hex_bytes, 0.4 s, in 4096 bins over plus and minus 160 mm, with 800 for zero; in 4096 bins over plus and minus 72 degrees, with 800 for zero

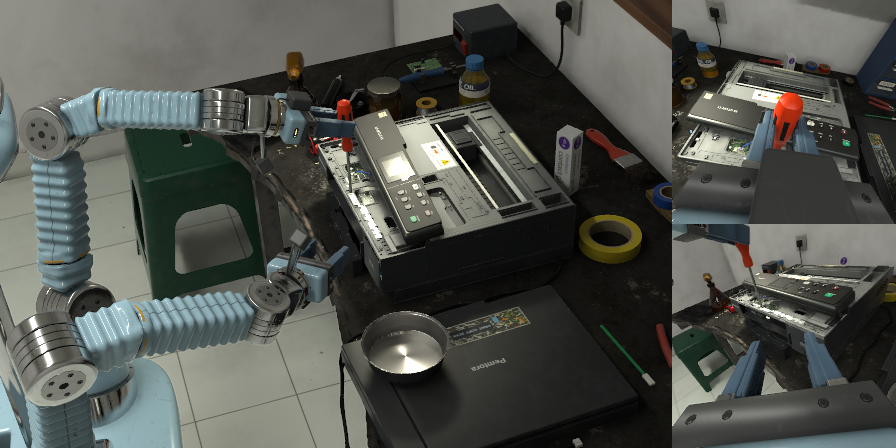R -97 1134 1375, 41 24 88, 91 0 -42, 48. L -61 1027 1595, 87 37 32, 34 1 -94, 24. Camera 1298, -4 62 79, 100 7 0

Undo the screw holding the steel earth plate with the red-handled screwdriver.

8008008018008008007C17FA8157FAAD38136C5FF2
